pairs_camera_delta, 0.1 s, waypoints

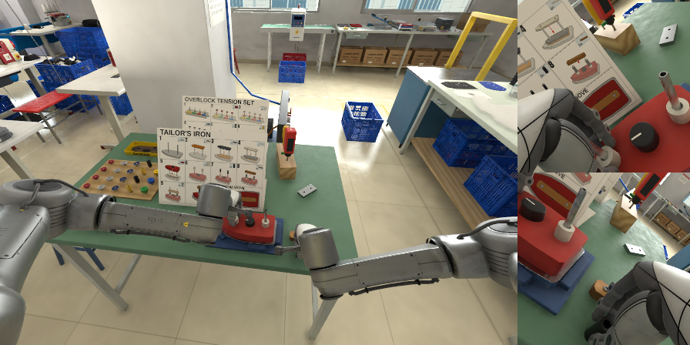R 129 250 726, 0 76 65, 13 -64 76, 14, tips 16 36 135, 26 65 136, 7 65 135, -11 43 72. L -81 154 773, 0 76 65, -12 64 -75, 21, tips 15 -30 134, 26 -67 135, 7 -68 135, -11 -47 60. Base. Head 8 40. Camera 693, 0 -76 -65

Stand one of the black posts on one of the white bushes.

R: position x=+0 y=-1 z=-1 rotation rx=+0.2 ry=+0.0 rz=+0.1 grip=-14 thumb thumb_x=+0 thumb_y=-1 thumb_z=+0 index index_x=+0 index_y=-6 index_z=+0 middle middle_x=+0 middle_y=-1 middle_z=+0 ring ring_x=+0 ring_y=+0 ring_z=+0 | L: position x=+1 y=-11 z=-10 grip=+16 thumb thumb_x=-1 thumb_y=+8 thumb_z=+0 index index_x=+0 index_y=-11 index_z=+0 middle middle_x=+0 middle_y=-10 middle_z=+0 ring ring_x=+0 ring_y=+3 ring_z=+7 | base forward=-1 left=+0 turn_left=+0.0 | head pan=-0.3 tilt=+0.0
